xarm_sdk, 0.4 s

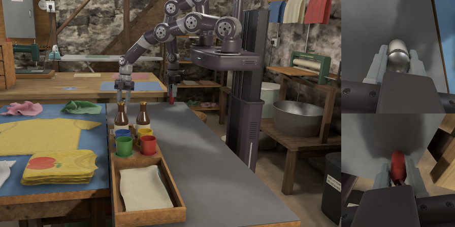R 207 -268 60, 0 0 -100, 51 -86 0, 30. L 512 -96 55, 9 15 -98, 86 -51 0, 36. Base. Camera 616 1566 486, -21 -94 -28, -98 21 3
right.set_servo_cartesian([206.8, -267.5, 60.3, 179.9, 0.1, 30.4])
right.set_gripper_position(272)
left.set_servo_cartesian([511.6, -95.6, 55.5, 180.0, -10.3, 59.5])
left.set_gripper_position(328)
base.move(0.0, 0.0, 0.0)

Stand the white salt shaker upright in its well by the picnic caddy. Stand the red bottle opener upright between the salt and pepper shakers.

right.set_servo_cartesian([206.9, -267.2, 60.4, 180.0, 0.2, 30.4])
right.set_gripper_position(218)
left.set_servo_cartesian([511.6, -96.1, 55.4, 180.1, -10.3, 59.5])
left.set_gripper_position(292)
base.move(0.0, -0.1, 0.0)
